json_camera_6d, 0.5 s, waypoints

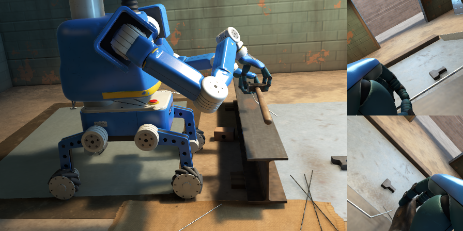R 327 -120 1515, 6 95 32, 99 -2 -13, 57, tips 14 12 124, 24 78 125, -1 90 126. L 360 -94 1704, 25 97 2, -96 24 16, 0, tips 17 -39 106, 19 -51 108, 6 -45 63. Base. Camera 784, -8 -94 -33
{"right": {"position": [0.327, -0.120, 1.515], "rotation": [0.116, -0.323, 0.939, 0.991, -0.019, -0.129], "gripper": 0.057, "thumb": [0.014, 0.012, 0.124], "index": [0.024, 0.078, 0.125], "middle": [-0.001, 0.090, 0.126]}, "left": {"position": [0.360, -0.094, 1.704], "rotation": [-0.153, 0.056, -0.987, -0.956, 0.244, 0.162], "gripper": 0.000, "thumb": [0.017, -0.039, 0.106], "index": [0.019, -0.051, 0.108], "middle": [0.006, -0.045, 0.063]}, "base": [0.000, 0.000, 0.000]}

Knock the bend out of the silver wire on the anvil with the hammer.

{"right": {"position": [0.322, -0.142, 1.481], "rotation": [0.115, -0.317, 0.941, 0.992, -0.018, -0.127], "gripper": 0.042, "thumb": [0.018, 0.049, 0.116], "index": [0.020, 0.059, 0.121], "middle": [0.004, 0.073, 0.123]}, "left": {"position": [0.357, -0.118, 1.690], "rotation": [-0.154, 0.056, -0.987, -0.956, 0.244, 0.163], "gripper": 0.000, "thumb": [0.019, -0.048, 0.101], "index": [0.021, -0.043, 0.102], "middle": [0.006, -0.045, 0.063]}, "base": [0.000, 0.000, 0.000]}
